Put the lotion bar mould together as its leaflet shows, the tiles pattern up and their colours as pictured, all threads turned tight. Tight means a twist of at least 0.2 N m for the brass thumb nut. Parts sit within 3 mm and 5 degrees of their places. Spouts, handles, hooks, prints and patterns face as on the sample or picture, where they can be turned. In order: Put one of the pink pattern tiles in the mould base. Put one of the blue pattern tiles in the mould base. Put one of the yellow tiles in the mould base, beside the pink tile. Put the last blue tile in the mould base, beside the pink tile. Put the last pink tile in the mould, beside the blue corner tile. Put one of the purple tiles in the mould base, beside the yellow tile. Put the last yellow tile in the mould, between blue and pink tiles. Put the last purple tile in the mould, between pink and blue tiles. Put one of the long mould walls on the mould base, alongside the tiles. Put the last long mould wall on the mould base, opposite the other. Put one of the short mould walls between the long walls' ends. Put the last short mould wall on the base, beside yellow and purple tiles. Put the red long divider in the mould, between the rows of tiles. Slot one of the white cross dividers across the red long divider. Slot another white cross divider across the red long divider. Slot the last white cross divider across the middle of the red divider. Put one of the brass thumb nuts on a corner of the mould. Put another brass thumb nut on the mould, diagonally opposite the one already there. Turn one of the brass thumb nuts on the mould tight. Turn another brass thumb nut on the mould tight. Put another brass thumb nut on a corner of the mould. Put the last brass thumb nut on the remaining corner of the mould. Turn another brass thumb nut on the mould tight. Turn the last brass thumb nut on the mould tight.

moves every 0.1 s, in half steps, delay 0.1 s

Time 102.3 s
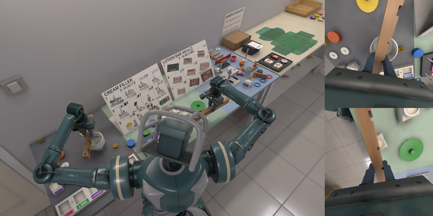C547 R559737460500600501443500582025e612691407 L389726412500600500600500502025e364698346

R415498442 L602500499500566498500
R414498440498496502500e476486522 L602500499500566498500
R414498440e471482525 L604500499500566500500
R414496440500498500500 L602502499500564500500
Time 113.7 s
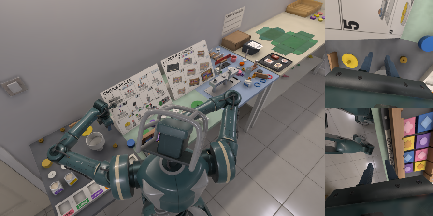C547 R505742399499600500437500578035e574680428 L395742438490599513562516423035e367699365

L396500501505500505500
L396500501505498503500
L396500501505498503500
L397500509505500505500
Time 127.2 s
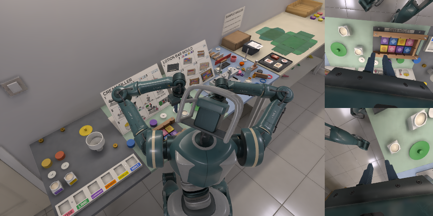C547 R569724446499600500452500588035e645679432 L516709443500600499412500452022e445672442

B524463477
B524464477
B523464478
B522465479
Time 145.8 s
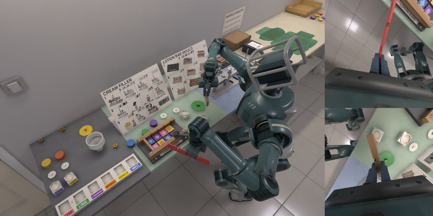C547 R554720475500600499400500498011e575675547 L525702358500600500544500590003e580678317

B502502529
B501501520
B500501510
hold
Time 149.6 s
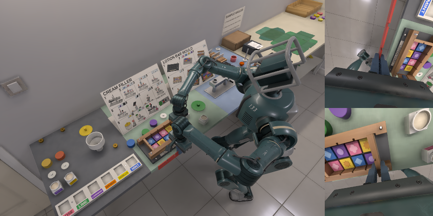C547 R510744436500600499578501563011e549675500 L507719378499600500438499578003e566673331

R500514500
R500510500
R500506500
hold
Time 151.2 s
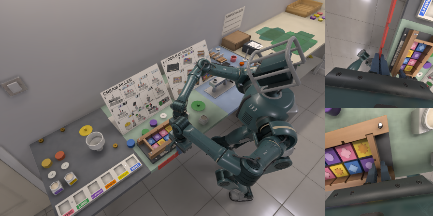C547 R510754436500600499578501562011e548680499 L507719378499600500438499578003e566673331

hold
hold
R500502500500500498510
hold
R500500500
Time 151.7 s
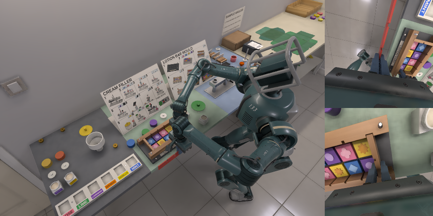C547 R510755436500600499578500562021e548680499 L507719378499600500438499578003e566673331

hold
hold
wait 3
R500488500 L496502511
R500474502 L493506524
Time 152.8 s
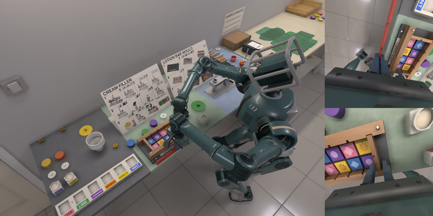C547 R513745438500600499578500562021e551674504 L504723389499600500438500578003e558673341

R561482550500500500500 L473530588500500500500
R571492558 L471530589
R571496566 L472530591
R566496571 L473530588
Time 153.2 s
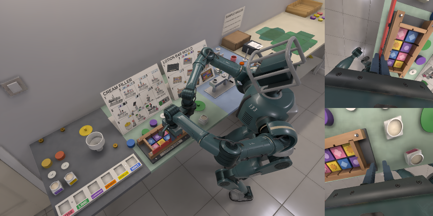C547 R527741450500600499578501562021e557668520 L497730409500600500438500578003e549676358

R559494577 L474532582
R550490583e553490580 L478532573
R545486588 L484530555
R544484593 L488528538
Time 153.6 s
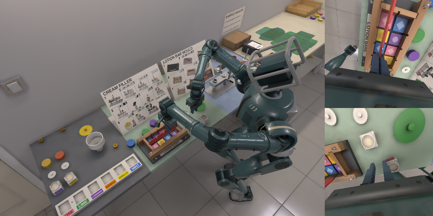C547 R539739468500600499578501562021e569667538 L492737426500600500438500578003e544681374

R542484593 L492522518
R540484593 L497512507
R540482595 L500506500
R542484593
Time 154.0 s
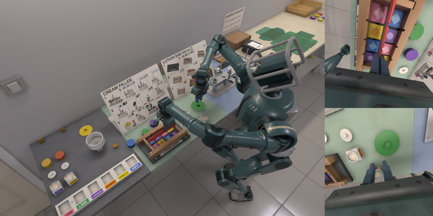C547 R548735488500600498578501562021e586672557 L490741430499600500438500578003e544683377

R542484593 L500500500
R540484593
R542484595
R542482595
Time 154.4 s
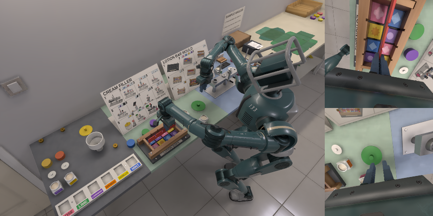C547 R557732508500600498578501562021e607686569 L490741430499600500438500578003e544683377

R542482595
R539484590502500498500
R530490567
R518492543
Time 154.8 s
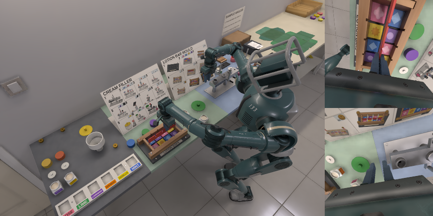C547 R566728528500600498578501562021e622701572 L490741430499600500438500578003e544683377

R514494534
R513494532
R513496530e518508500
R513494530e527500500
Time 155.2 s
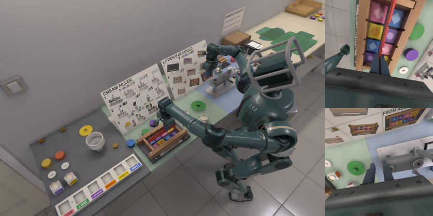C547 R569727535500600499578501562021e627704572 L490741430499600500438500578003e544683377

R517494539e536494498
R521492548e548490495 Le500500500
R523492548e544490494
R519492537e534490496
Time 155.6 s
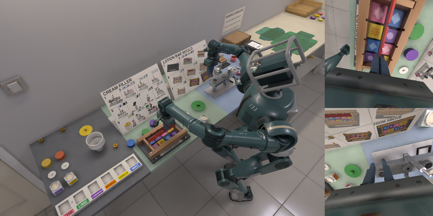C547 R573725544500600499578500562021e636703571 L490741430499600500438500578003e544683377

R511494522
R504498509
hold
hold
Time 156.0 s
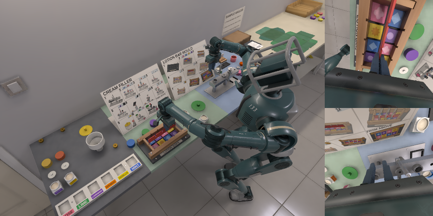C547 R575724549500600499578500562021e639702570 L490741430499600500438500578003e544683377

R500500500 L500502500
L500506500
L500510500
L500512500
L500512500
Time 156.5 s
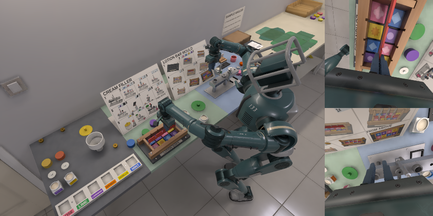C547 R575724549500600499578500562021e639702570 L490742430499600500438500578003e544684377

L500512500
L500510500
L500506500
hold
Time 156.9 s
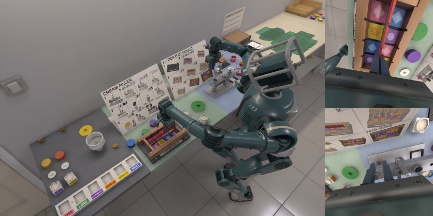C547 R575724549500600499578500562021e639702570 L490745430499600500438500578003e543685376

hold
L500506500
L500512500
L500522500
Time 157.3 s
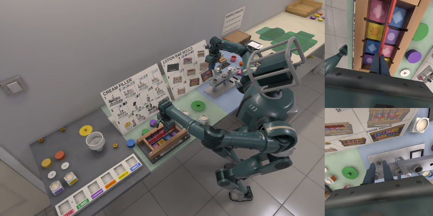C547 R575724549500600499578500562021e639702570 L490746430499600500438500578003e543686376

L500528500
L500528500e498506502
L500522500
L500514502
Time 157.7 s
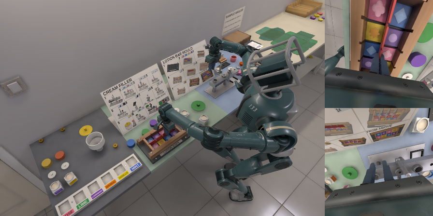C547 R575724549500600499578500562021e639702570 L490752430499600500438500578003e543687377

L500508500
hold
hold
L500502500502498498510
hold
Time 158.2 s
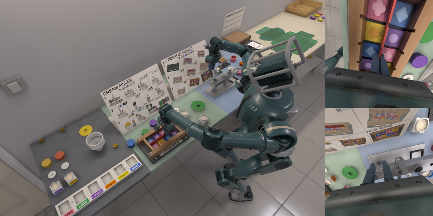C547 R575724549500600499578500562021e639702570 L490753430499600500437500578003e543688377

L500502500
L500498500
hold
hold
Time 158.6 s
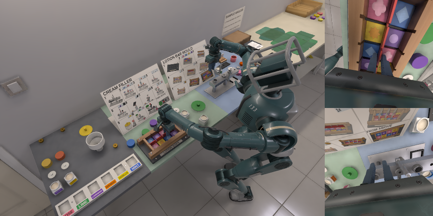C547 R575724549500600499578500562021e639702570 L490753430500600500437500578013e543688377

hold
R505502511500506500500 L500488500
R510506524500512500500 L500476500
R517510545500524500500e539490491 L500464500
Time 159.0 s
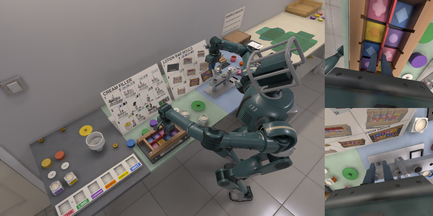C547 R576725551500600499581500559021e641703570 L490750430500600500437500578013e543687377

R523512564500534500500e554478484 L500458500e502488500
R530514579500542500500e561468478 L500460500e505480503
R535516588500546500500e558458474 L500472500e505482503
R536516592500548500500e550450474 L500484500
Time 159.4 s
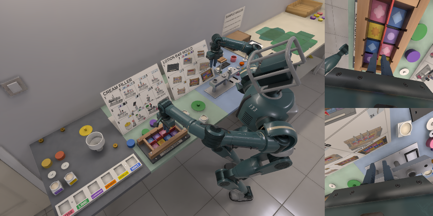C547 R582728568500600499595500531021e653696565 L490742430500600500437499577013e544683377

R536518594502550500500e537444475
R534518595502550500500
R536516594502550500500
R536518592500548500500
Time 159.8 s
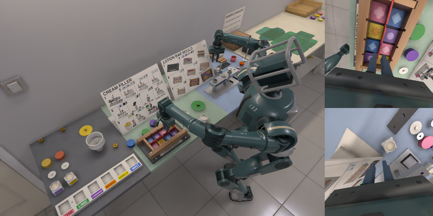C547 R590731589500600499600500493021e659688562 L490741430500600500437500577013e544683377

R536518592500548500500
R536518592502548500500
R535518590502550500500e478508513
R533518591500550500500e471514517
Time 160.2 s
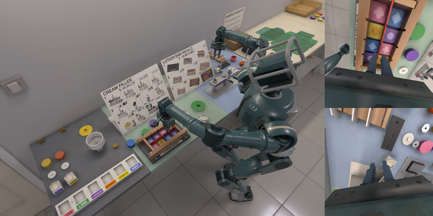C547 R598735610500600499590500457021e656687563 L490742430500600500437500577013e544683377

R534520593500548500500e460512522
R530522585502546498500e457512518
R528522576502542498500
R522524561500532500500
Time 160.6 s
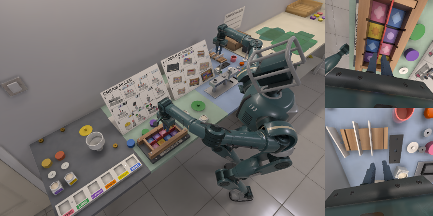C547 R605739630501600499569499428021e646690567 L490742430500600500437500577013e544683377

R514524542500522500500
R505520521502512500500
R500514508
R498506502500500500500
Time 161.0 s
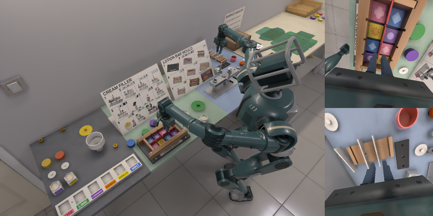C547 R607743636500600500561500421021e641692569 L490742430500600500437500577013e544683377

hold
hold
hold
R500506500
R500512500
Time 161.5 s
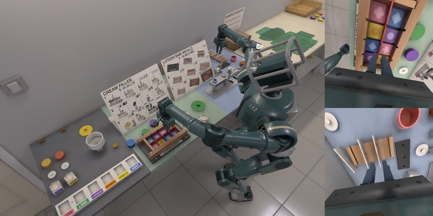C547 R607744636500600500561499421021e641692569 L490741430500600500437500577013e544683377

R500522500
R500528500
R500534502502500500500
R500536500
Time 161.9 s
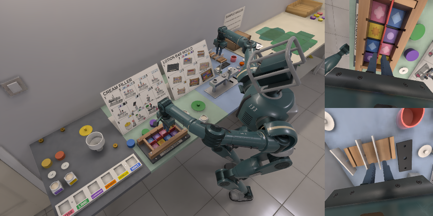C547 R607749636500600500561500421021e641693569 L490742430500600500437500578013e544683377

R500532500
R500524500
R500516500
R500510500
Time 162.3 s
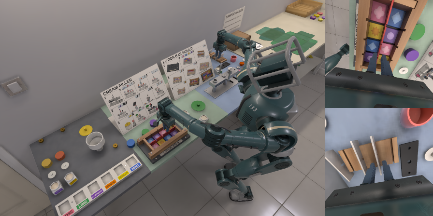C547 R607756636500600500561500421021e641694569 L490742430500600500437500578013e544683377

hold
hold
hold
R500500500500500500479
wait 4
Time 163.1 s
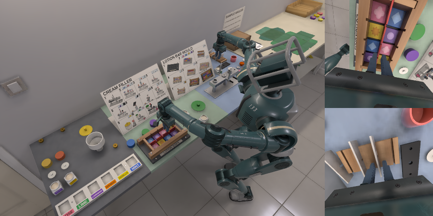C547 R607757636500600500561500421021e641694569 L490742430500600500437500577013e544683377

hold
hold
hold
hold
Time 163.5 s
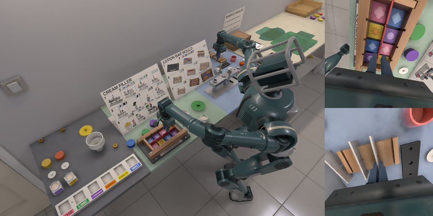C547 R607757636500600500561500421003e641694569 L490742430500600500437500577013e544683377

hold
R500488500
R500474500
R503454497500502500500
R508438490500506500500e519492494
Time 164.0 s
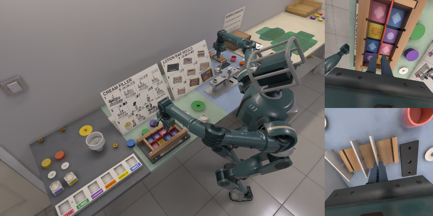C547 R607753636501600500561500421003e642693569 L490742430500600500437500577013e544683377

R517428478500516500500e534484488
R527428465498526500500
R540434450498536500500
R548442440500542500500
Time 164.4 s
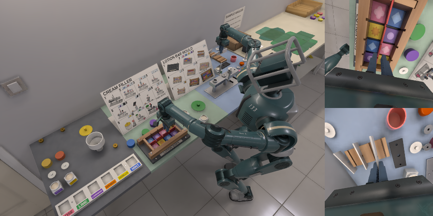C547 R612737630501600500548500412003e653687565 L490742430500600500437500577013e544683377

R551444435500546500500
R550448433498548500500e567478454
R547454438498544500500e558484456
R540460450498538500500
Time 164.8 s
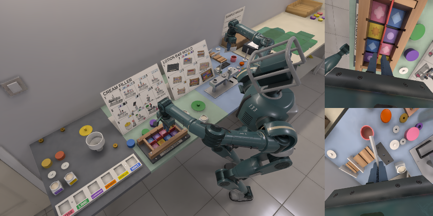C547 R623725616501600501515501401003e668682554 L490741430500600500437500577013e544683377

R528472463498526500500
R517484478498516500500
R508494490498508500500
hold
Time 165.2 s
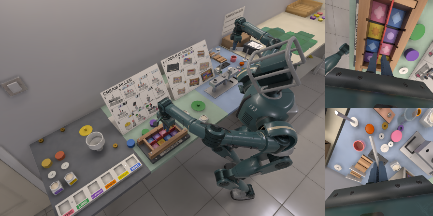C547 R629719609501600500497500400003e673680550 L490742430500600500437500577013e544683377

hold
B500500501
B496498509
B491493524
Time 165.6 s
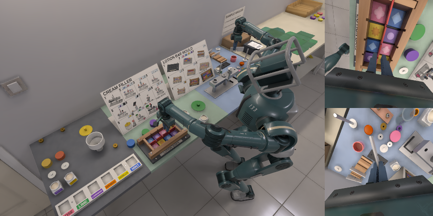C547 R628719609500600500498500400003e672680550 L491742429500600500436500577013e545683376

B485488541
B480485555
B477483563
R502498500 L500500500 B476482565
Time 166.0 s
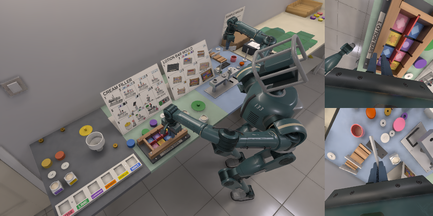C547 R609719612500600500513500401003e662680561 L502742412500600500425500566013e564683369

B478483561
B481486553
B486490540
B491494525
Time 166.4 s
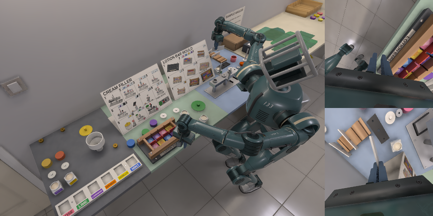C547 R589719612501600500530500404003e650680571 L517742398500600500415499553013e584683365

hold
hold
B500500500
B498499502
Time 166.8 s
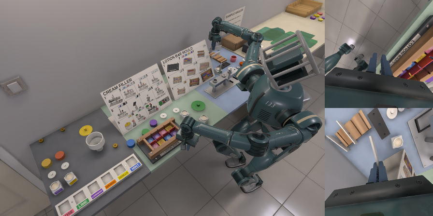C547 R587719612500600500531500405003e649680571 L518742396500600500414500551013e586683365

B497499503
B497500503
hold
hold
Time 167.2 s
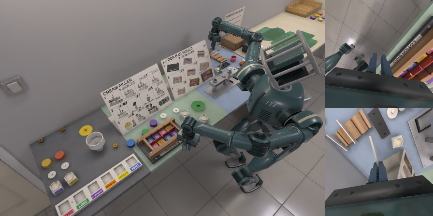C547 R587719612500600500532500405003e649680572 L519742396500600500414500551013e588683365

hold
R500488500
R500472500
R500448500
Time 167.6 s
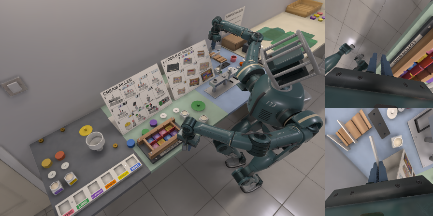C547 R587716612500600500532500405003e648678572 L519742396500600500414500551013e588683365

R500428500
R502412498
R502406500e474442483
R500410500
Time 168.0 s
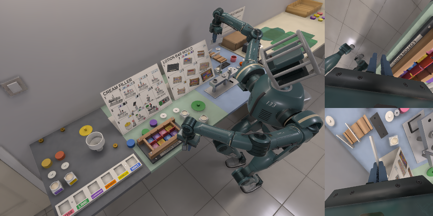C547 R587698612501600500532500405003e643669569 L519742396500600500414500551013e588683365

R500422498
R500446500
R500468500
R500486500
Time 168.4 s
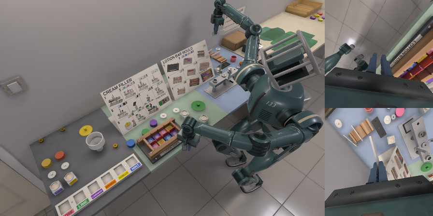C547 R587685612501600500532500405003e638662567 L519742396500600500414500551013e588683365

hold
hold
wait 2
B501500501
B507500509
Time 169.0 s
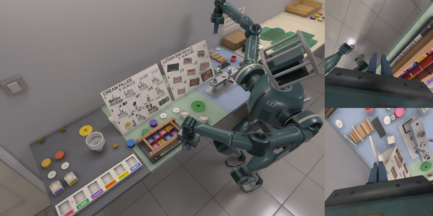C547 R587684612501600500532500405003e638662567 L519742396500600500414500551013e588683365

B517501525
B529501542
B539502554
B545502562
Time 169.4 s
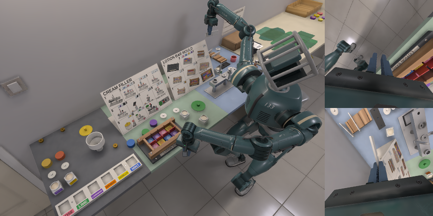C547 R564684602500600500540500409003e614662560 L517741380499600500409499542013e588683354

B546503564
B543503560
B537502552
B528501540
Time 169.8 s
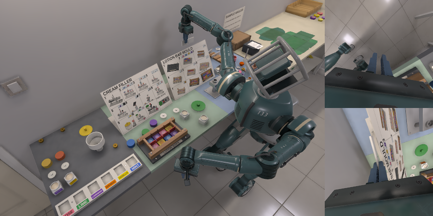C547 R519684574501600501557500418003e577661543 L514742348500600500403500524013e590683336

B516501523
hold
R503500503498500502500
hold
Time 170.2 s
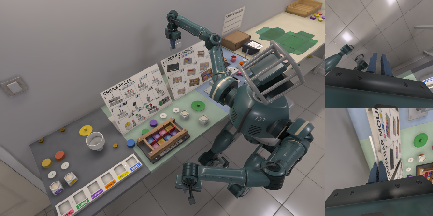C547 R506684564501600501562500421003e570662539 L515742338500600500402500518013e590683332

hold
hold
hold
R502502489
